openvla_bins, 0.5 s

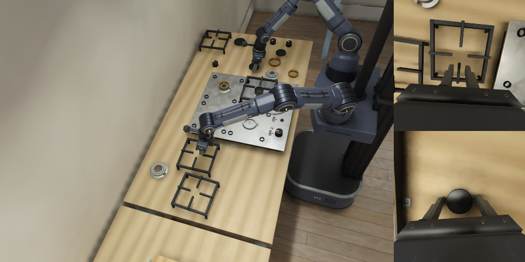R 341 -393 1929, -9 58 81, 7 -81 59, 77. L 28 88 1512, -8 54 84, 31 -78 54, 26. Base. Camera 2180, -12 -59 -80

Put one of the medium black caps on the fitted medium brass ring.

128 128 128 129 127 129 104 128 128 128 128 128 128 60 128 128 128
